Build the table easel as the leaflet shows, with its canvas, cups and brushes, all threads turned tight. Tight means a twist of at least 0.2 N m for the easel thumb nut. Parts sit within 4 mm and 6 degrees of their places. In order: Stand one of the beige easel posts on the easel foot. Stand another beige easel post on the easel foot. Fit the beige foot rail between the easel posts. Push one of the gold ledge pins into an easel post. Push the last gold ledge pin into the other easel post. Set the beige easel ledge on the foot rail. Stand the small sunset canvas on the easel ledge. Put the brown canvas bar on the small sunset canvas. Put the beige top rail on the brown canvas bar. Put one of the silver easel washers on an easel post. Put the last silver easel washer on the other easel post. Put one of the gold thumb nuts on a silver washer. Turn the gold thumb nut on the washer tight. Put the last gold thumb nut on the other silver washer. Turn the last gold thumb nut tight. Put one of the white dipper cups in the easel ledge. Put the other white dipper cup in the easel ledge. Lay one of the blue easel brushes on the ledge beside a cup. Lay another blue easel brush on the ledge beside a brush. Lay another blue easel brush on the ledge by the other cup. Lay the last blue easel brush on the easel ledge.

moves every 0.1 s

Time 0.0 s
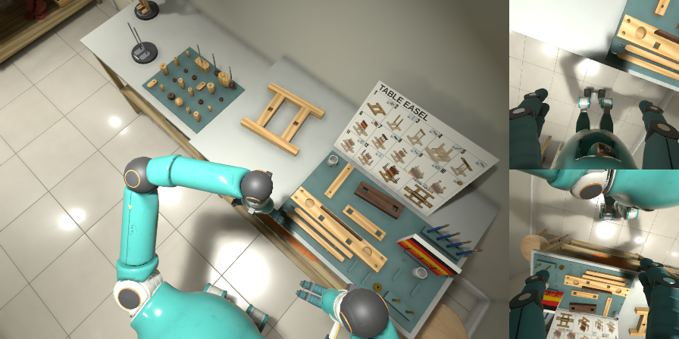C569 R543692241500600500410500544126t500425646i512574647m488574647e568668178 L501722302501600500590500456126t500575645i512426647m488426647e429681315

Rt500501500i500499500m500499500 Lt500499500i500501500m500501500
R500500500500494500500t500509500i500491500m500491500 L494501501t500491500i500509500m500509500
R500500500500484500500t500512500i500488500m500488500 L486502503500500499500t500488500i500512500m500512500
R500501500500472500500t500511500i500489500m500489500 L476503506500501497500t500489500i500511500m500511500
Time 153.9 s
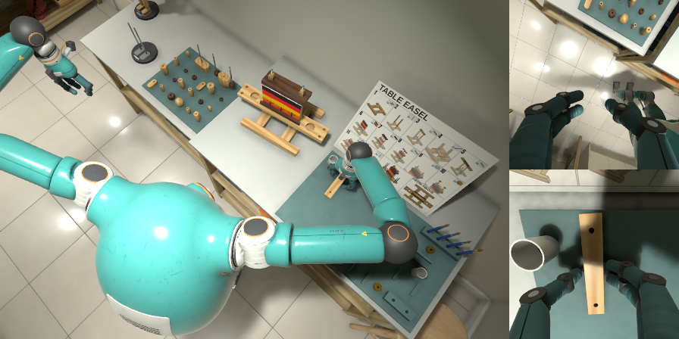C569 R579770341501600499576499435034t500474645i512525647m488525647e581683273 L363700395501600500595500468030t500525646i512477647m488477647e319664338

Rt500505500i500495500m500495500
Rt500504500i500495500m500495500
Rt500505500i500495500m500495500
Rt500501499i500499499m500498499
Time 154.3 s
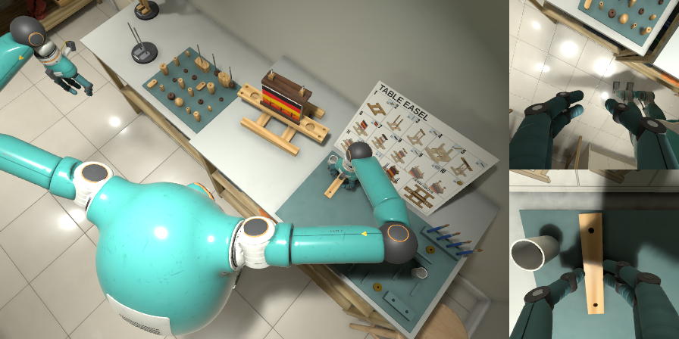C569 R579769341501600499576499435025t500478646i512520647m488520647e581683273 L363700395501600500595500467030t500525646i512477647m488477647e319664338

Rt500505498i500497498m500497498
Rt500508497i500495498m500494498
Rt500509497i500494498m500494498
hold
Rm500494498
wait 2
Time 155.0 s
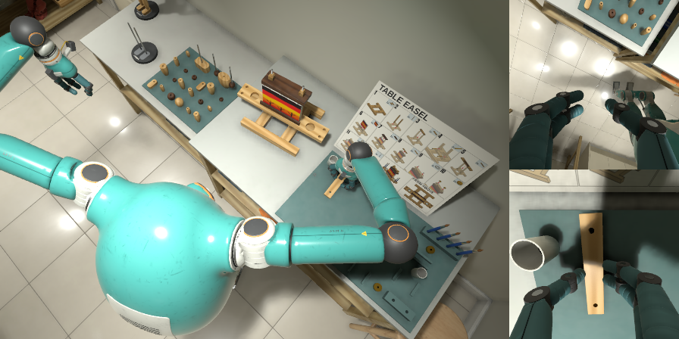C569 R579769341501600499576499435023t500479645i512520646m488520646e581683273 L363700395501600500595500467030t500525646i512477647m488477647e319664338

R499491500500501500500
R498481501500504501500
R494473505501511502500
R489469510501517503500
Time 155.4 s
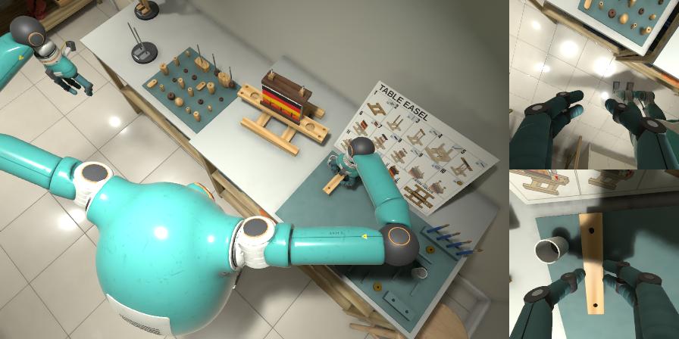C569 R577761342499600500568501427023t500479645i512520646m488520646e580681272 L363700394501600500595500468030t500525646i512477647m488477647e319664338

R482464515500520504500
R476460519500522506500
R472459521500523507500e499495514
R471460522499522507500e499494517
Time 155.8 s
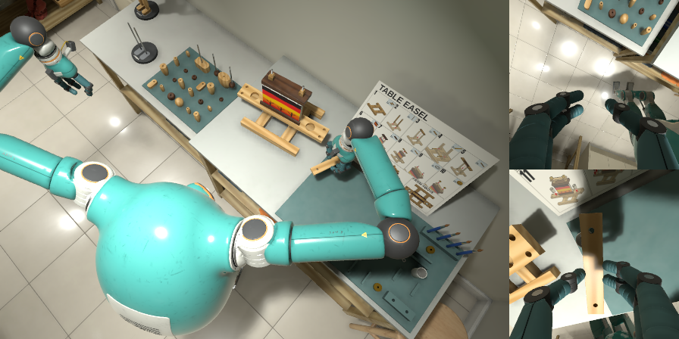C569 R566744351490599503540506409023t500479645i512520646m488520646e580679275 L363700395500600500595500467030t500525646i512477647m488477647e319664338

R471461523499521506500
R471462523498522506500
R471463524498522505500
R471462526498521504500
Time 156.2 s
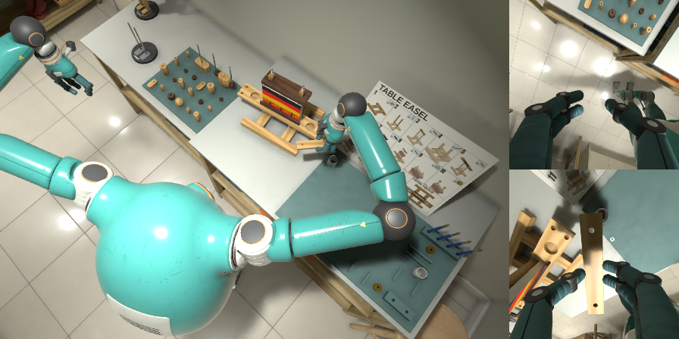C569 R553727361483598505509506401023t500479645i512520646m488520646e579677285 L363700395500600500595500467030t500525646i512477647m488477647e319664338

R471463527497521504500
R471465529496521503500
R472466531496520501500
R473467534497519499500e481486542
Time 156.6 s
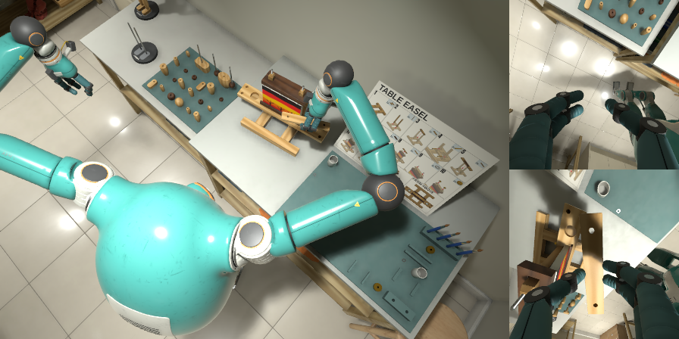C569 R541712374481598505478500402023t500479645i512520646m488519646e575675302 L363700395500600500595500467030t500525646i512477647m488477647e319664338

R475469537497518497500
R476472540496517496500
R479475544497516494500
R482479546497514492500
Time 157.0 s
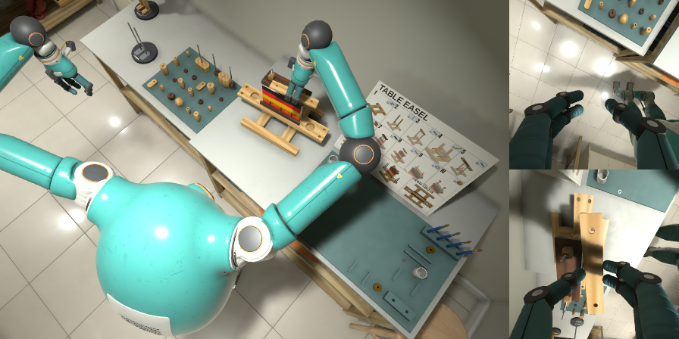C569 R532702390487599503458497409023t500479645i512520646m488519646e562668322 L363700395500600500595500468030t500525646i512477647m488477647e319664338

R485485544498512492500
R489490539499509493500
R494496528499506494500
R498501517500505496500
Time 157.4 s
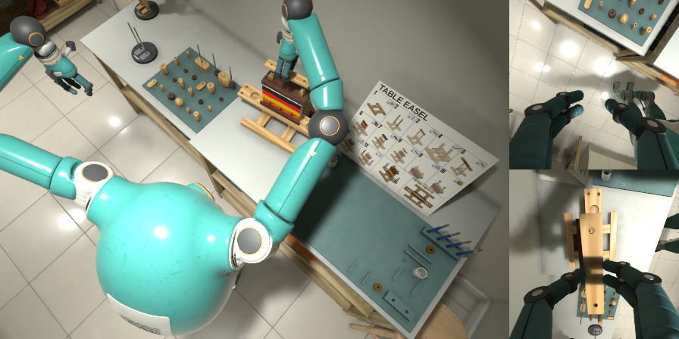C569 R527697406497600500445499416023t500479645i512520646m488519646e544663338 L362700395500600500595500467030t500525646i512477647m488477647e319664338

R500508508
R501511502
R501508500
R500503500
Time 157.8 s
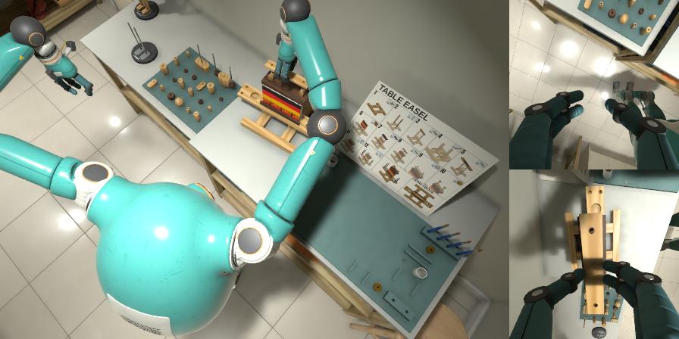C569 R528700408499600501443500418023t500479645i512520646m488519646e543665339 L363700395501600500595500467030t500525646i512477647m488477647e319664338

hold
hold
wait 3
R500502500500500499500
R501504499501500499500
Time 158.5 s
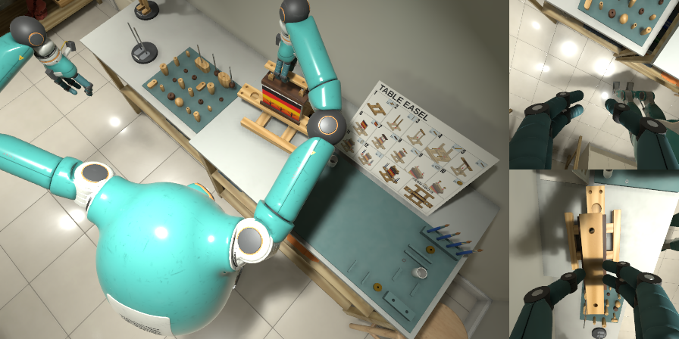C569 R527701408500600501443501418023t500479645i512520646m488519646e543665339 L363700395501600500595500468030t500525646i512477647m488477647e319664338

R501505499501500499500
R501504499501500499500
R500503500
R500503500
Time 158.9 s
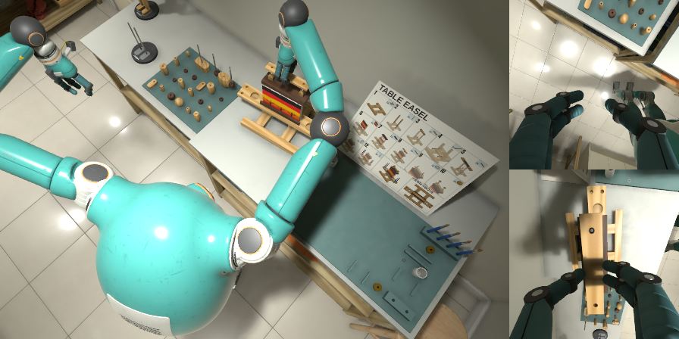C569 R528703408501600502443502418023t500479645i512520646m488519646e545666338 L363700395501600500595500467030t500525646i512477647m488477647e319664338

R500503500
R501503500
R500502500
R500502500
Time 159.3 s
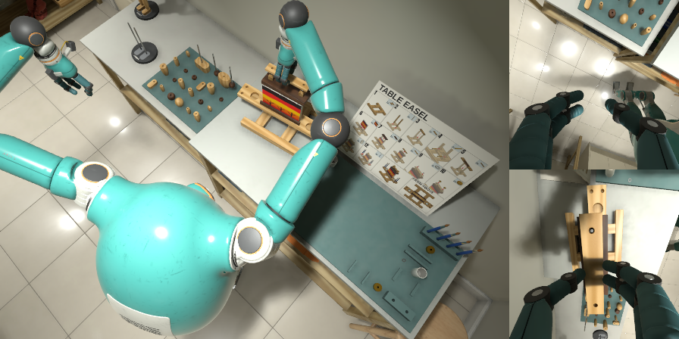C569 R528704408501600502443502418023t500479645i512520646m488519646e545666338 L363700395501600500595500467030t500525646i512477647m488477647e319664338

hold
R500501500
hold
hold
R500502500
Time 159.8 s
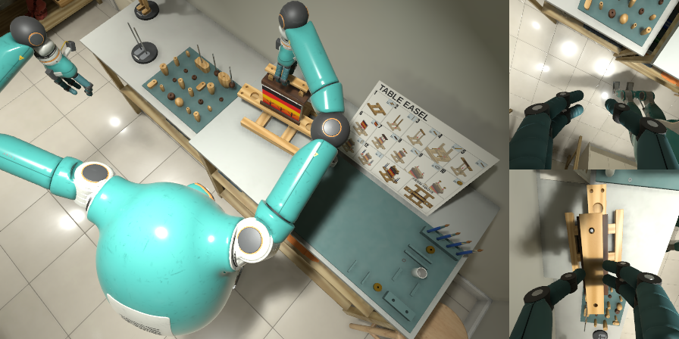C569 R528704408501600502443502418023t500479645i512520646m488519646e545667338 L363700395501600500595500467030t500525646i512477647m488477647e319664338

R500505500
R500507500
R500507500
R500506500
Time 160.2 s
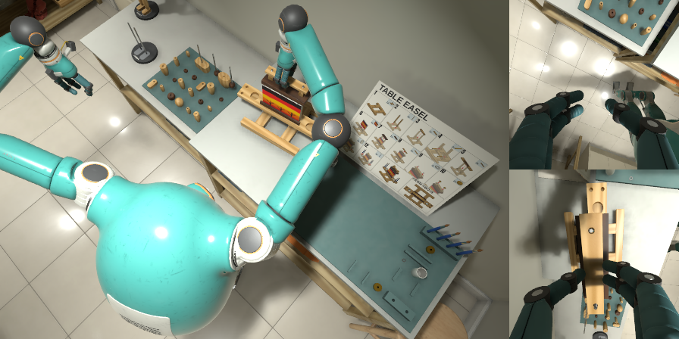C569 R528707408501600502443502418023t500479645i512520646m488519646e546668338 L363700395501600500595500467030t500525646i512477647m488477647e319664338

R500505500
R500503500
hold
hold
Rt500504499i500497500m500497500
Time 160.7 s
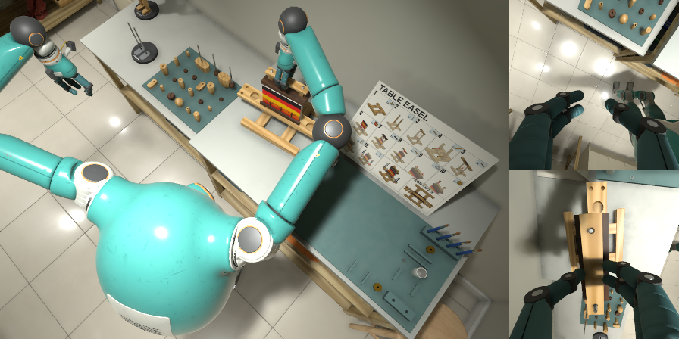C569 R528708408501600502443502418023t500479645i512520646m488519646e547668338 L363700395501600500595500467030t500525646i512477647m488477647e319664338

Rt500500499i500499500m500499500
Rt500498500i500502500m500502500
Rt500497500i500503500m500503500
Rt500497500i500504500m500504500
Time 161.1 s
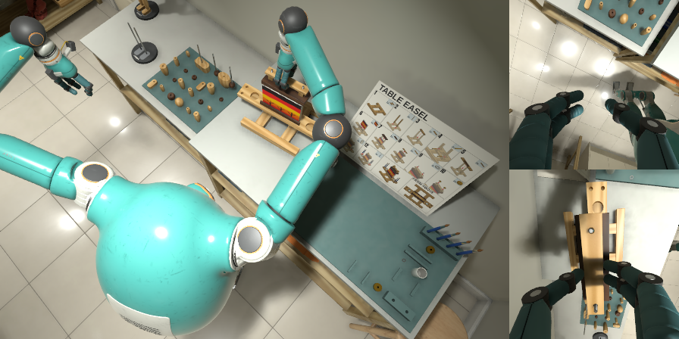C569 R528708408501600502443502418028t500476645i512522646m488522647e547668338 L363700395501600500595500467030t500525646i512477647m488477647e319664338

Rt500497500
Ri500503500m500503500
Rt500498500
Rm500502500
Ri500501500
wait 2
R500495500501500500500
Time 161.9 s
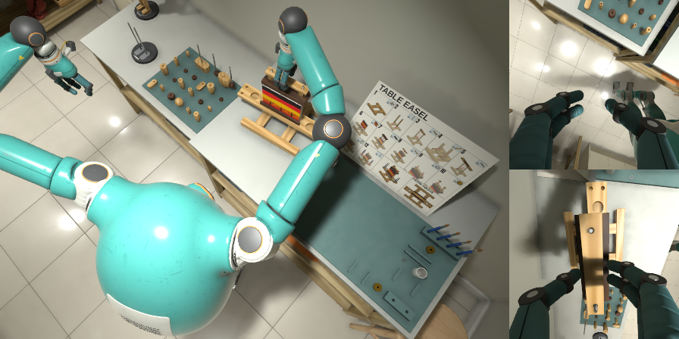C569 R528708408501600502443502418035t500473645i512526646m488526647e547668338 L363700395501600500595500467030t500525646i512477647m488477647e319664338

R500489500
R500487500
R499490500
R500495500
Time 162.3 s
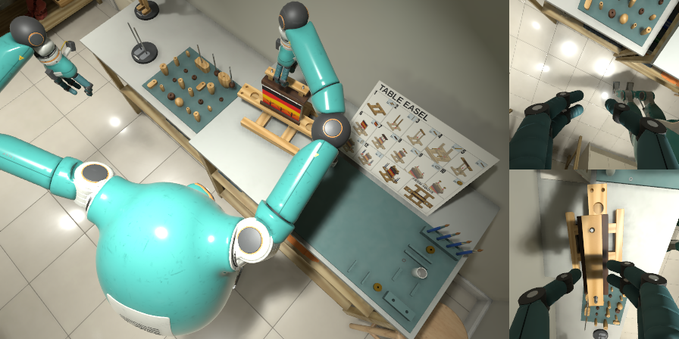C569 R528704408501600503443503418035t500473645i512526646m488526647e546666338 L363700394501600500595500468030t500525646i512477647m488477647e319664338

hold
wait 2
Rt500497502i500503501m500503501
Rt500486504i500514503m500514503
Rt500469504i500526503m500531503
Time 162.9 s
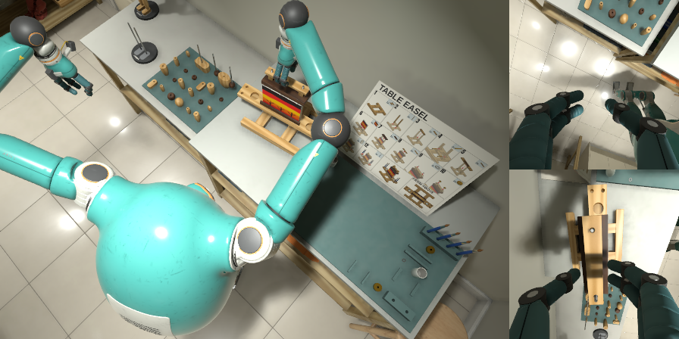C569 R528704408501600503443503418043t500469647i512529648m488529648e546666338 L363700395501600500595500467030t500525646i512477647m488477647e319664338

Rt500463501i500540501m500537501
Rt500467497i500537497m500535497
Rm500522496
Rt500487496i500511497
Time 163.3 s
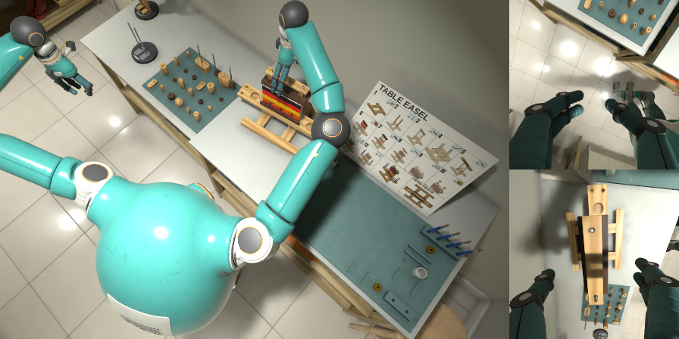C569 R528704408501600503443503418122t500430647i512570648m488570648e546666338 L363700395501600500595500467030t500525646i512477647m488477647e319664338

hold
Rt500496499
Rt500499500
R500500497501499500500t500510501i500491500m500492500
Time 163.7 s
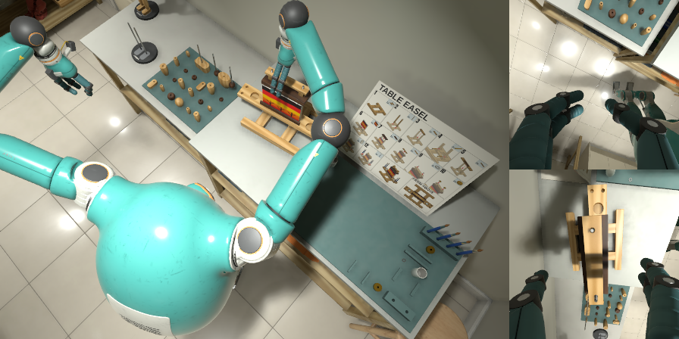C569 R528704408501600503443503418126t500424645i512574647m488573647e546666338 L363700395501600500595500467030t500525646i512477647m488477647e319664338

R501501492501496500500t500513500i500488500m500489500
R502501485501494500500i500489500m500489500
R503502478502492500500t500509499i500490499m500490499
R503503473502491500500t500507500i500489500m500490500
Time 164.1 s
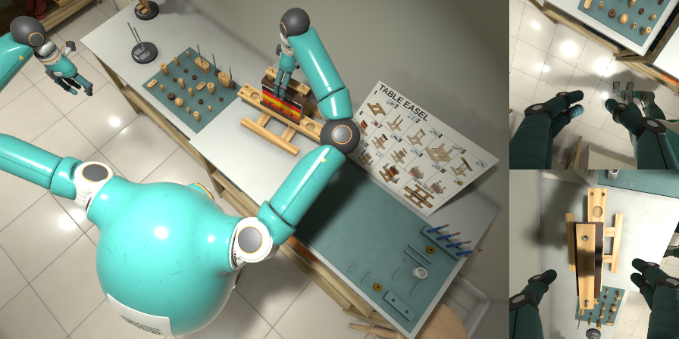C569 R528704403501600505449505414108t500436646i512562647m488562647e552667332 L363700395501600500595499467030t500525646i512477647m488477647e319664338

R504504472502491499500t500506500i500489500m500489500
R504505472502491499500t500506500i500488500m500489500
R505506473502491500500t500507500i500489498m500489499e520500475
R505507474501491500500t500507500i500489494m500489494
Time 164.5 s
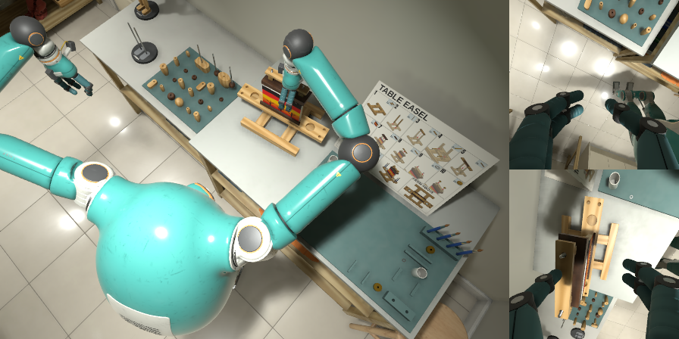C569 R530706390501600510462509408085t500445646i512547646m488547647e562667322 L363700395501600500595499468030t500525646i512477647m488477647e319664338

R505509474500491500500t500508500i500488488m500488489
R506512475500492499500t500508498i500488485m500487485
R507512477500493499500t500509495i500489489m500489489
R508514478500493500500t500509492i500490495m500490494
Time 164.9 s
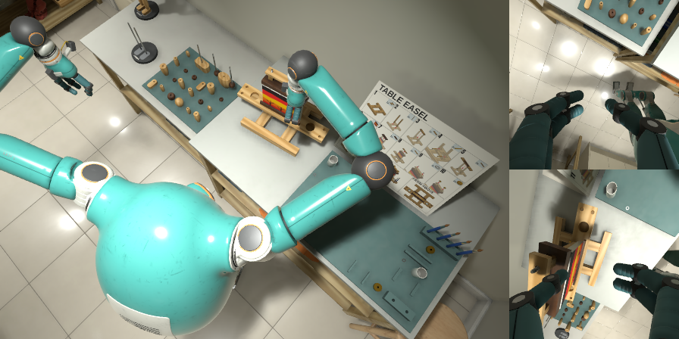C569 R533711379501599511474511404059t500455644i512531632m488531633e569669312 L363700395501600500595499467030t500525646i512477647m488477647e319664338

R508517479499494500500t500510489i500490499m500490498
R508519481499494500500t500512488i500488500m500487499
R508519483499495499500t500510492i500489500m500489500
R509520484499496499500t500508496i500494500m500495500
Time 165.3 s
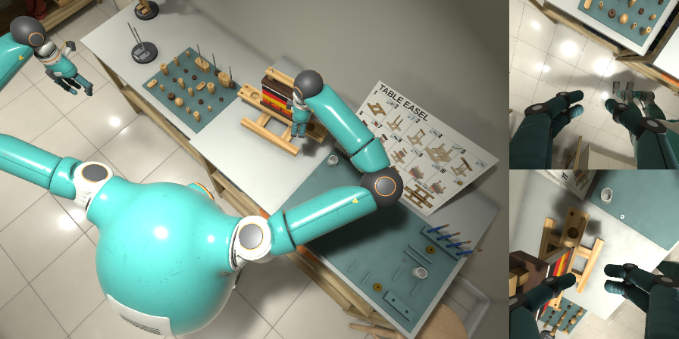C569 R536718371501599510483510402033t500469631i512519631m488519631e574672303 L363700395501600500595499467030t500525646i512477647m488477647e319664338

R509521485498496500500t500506499i500496500m500496500
R509521486498497500500t500505500
R510522487498498500500t500508500
R510522487498498500500
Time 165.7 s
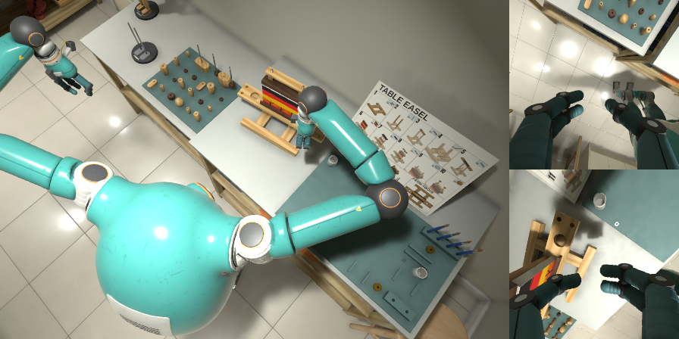C569 R540727364501600508487508401022t500476630i512515631m488515631e576675297 L363700395501600500595499468030t500525646i512477647m488477647e319664338

R509522487499498500500t500506500
R509522488499498500500t500505500
R509523489498498500500t500502498i500498499m500498499
R509523489498499500500t500503499i500500499m500501500e502502490
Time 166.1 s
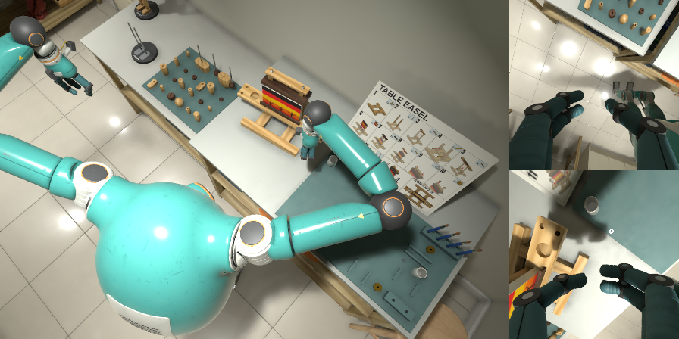C569 R544737359501600506490506401015t500482630i512515631m488515631e578677291 L363700394501600500595500468030t500525646i512477647m488477647e319664338

R509523489498499500500m500501500
R510523490i500501500m500501500
R509524490498499500500
R509524490498499501500
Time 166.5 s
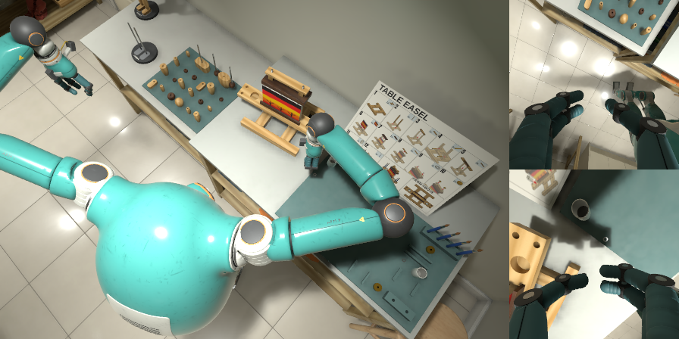C569 R548748354501600503492503400014t500484629i512515630m488515630e579679287 L363700394501600500595500467030t500525646i512477647m488477647e319664338

R510523491
R510524491499500500500
R509524491498500500500
R508524491498499500500
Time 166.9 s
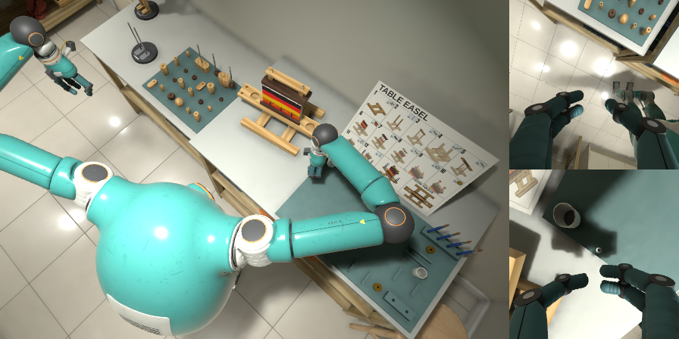C569 R552758350501600501492501400014t500484629i512515630m488515630e580682284 L363700394501600500595500468030t500525646i512477647m488477647e319664338

R508525492499499500500
R506524494499499501500
R504520497
R501514499
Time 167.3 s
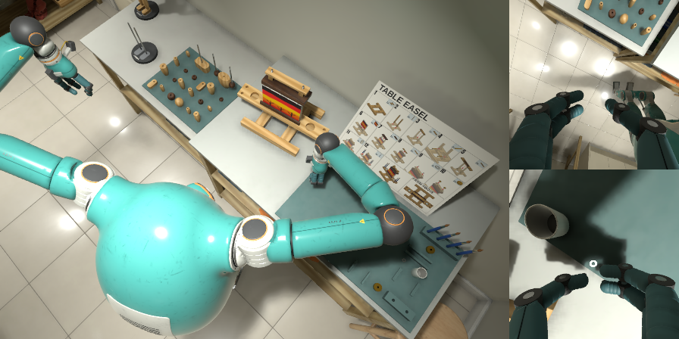C569 R555768347500600499493499400014t500484629i512515630m488515630e581684284 L363700394501600500595500468030t500525646i512477647m488477647e319664338

hold
hold
hold
hold
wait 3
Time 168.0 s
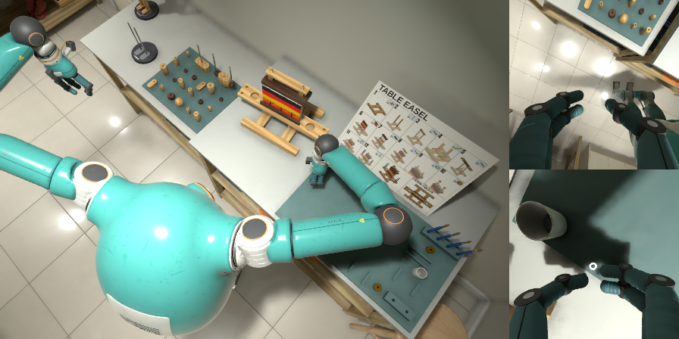C569 R555769347500600499493499400014t500484629i512515630m488515630e581685284 L363700395501600500595500468030t500525646i512477647m488477647e319664338

R500506501
R501511501
R501511500
R500507500500500499500
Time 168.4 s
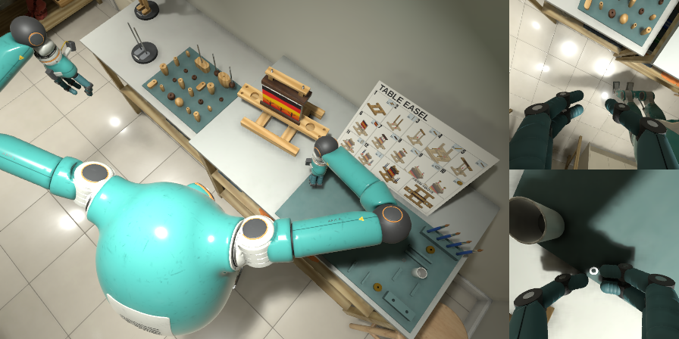C569 R555773347500600499493499400014t500484629i512515630m488515630e581687285 L363700395501600500595500467030t500525646i512477647m488477647e319664338

R500505500
R500505500e500499502
Re499497504
hold
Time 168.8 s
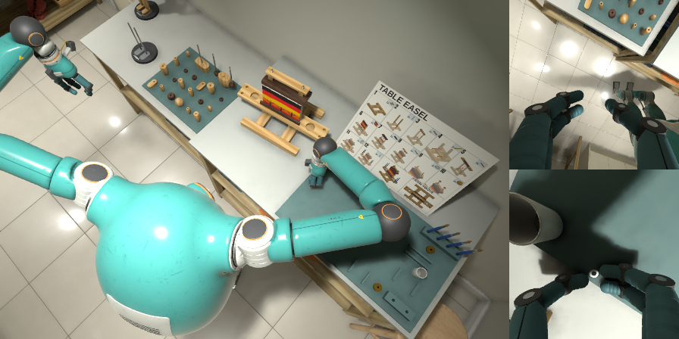C569 R555775348501600499493499400013t500484629i512515630m488515630e581686286 L363700395501600500595500468030t500525646i512477647m488477647e319664338

hold
Rt500499501
Rm500500501
hold
hold
R500502500
hold
Rt500499501
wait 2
Rt500504500i500495500m500495500
hold
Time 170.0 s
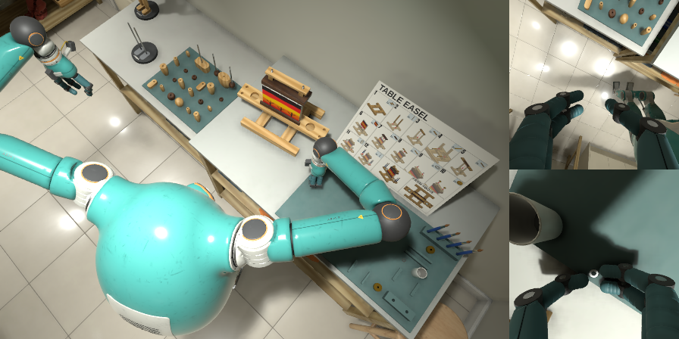C569 R555775347501600499494499400013t500484629i512515630m488515630e581686286 L363700394501600500595500468030t500525646i512477647m488477647e319664338

Rt500504500
R500502500t500504500i500495500m500495500
Ri500496500m500496500
Rt500498500i500501500m500496500
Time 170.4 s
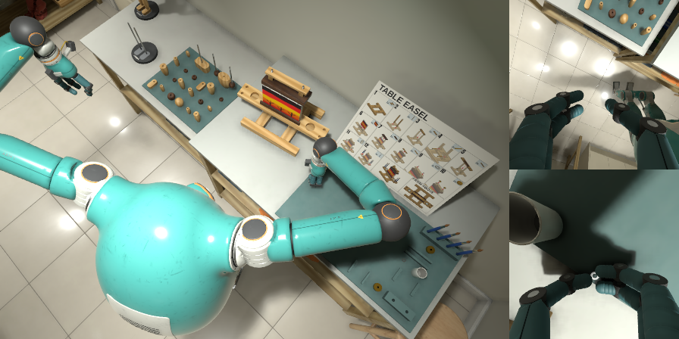C569 R555775348501600499494499400002t500490629i512509630m488508630e581686286 L362700394501600500595500468030t500525646i512477647m488477647e319664338

R500502500t500498500i500501500m500498500
Rt500501500i500499500
Rt500503499i500497499
hold
Rm500499500
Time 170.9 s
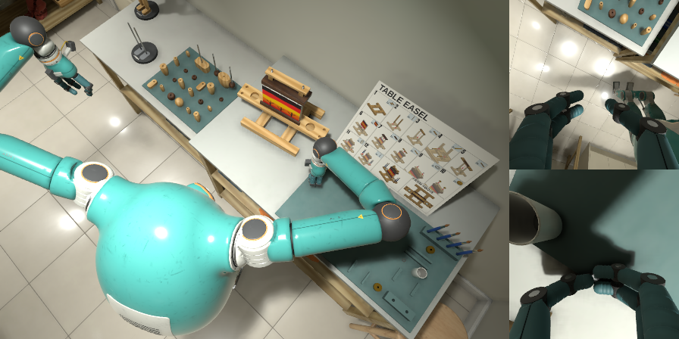C569 R555775347501600499493499400000t500491628i512507629m488506629e581686286 L363700394501600500595500467030t500525646i512477647m488477647e319664338

Rt500501500m500499500
Rt500501500i500499500
hold
Rt500501500m500499500
Rt500500501m500500501
Rt500497501i500504501m500504501
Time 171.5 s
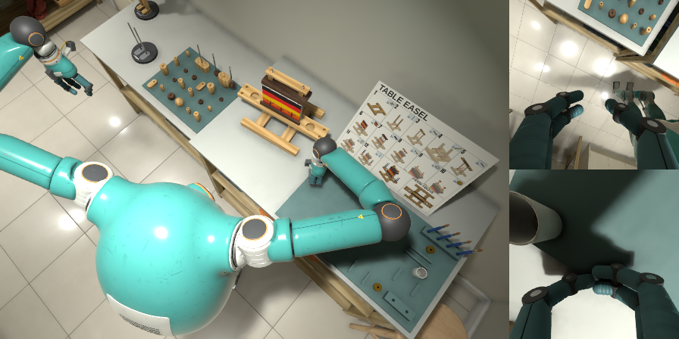C569 R555775348501600499494499400000t500492628i512506629m488505629e581686286 L363700394501600500595500467030t500525646i512477647m488477647e319664338

Rt500493502i500508502m500508502
Rt500492502i500509502m500510502
Rt500492502i500508502m500509502
Rt500493501i500507501m500508501
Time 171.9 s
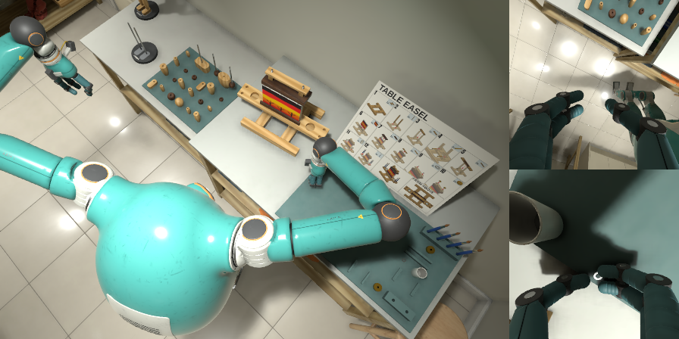C569 R555775348501600499494499400010t500485629i512513630m488513630e581686286 L362700394501600500595500468030t500525646i512477647m488477647e319664338

Rm500506501
Rt500496501i500505501m500505501
Ri500503501
Rt500498502
Rt500502500i500500501m500501500
Rt500505498i500497499m500497499
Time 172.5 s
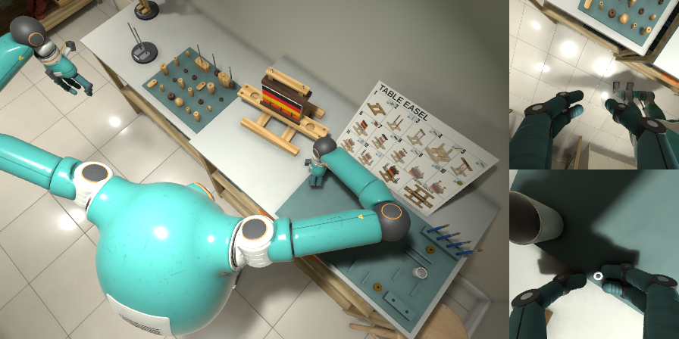C569 R555775348501600499493499400018t500482629i512517630m488517630e581686286 L362700394501600500595500467030t500525646i512477647m488477647e319664338

Rt500508497i500495498m500495498
R500499499t500508496i500494497m500493497
R500492500t500505498m500496499
R500487500t500495503i500502502m500502502
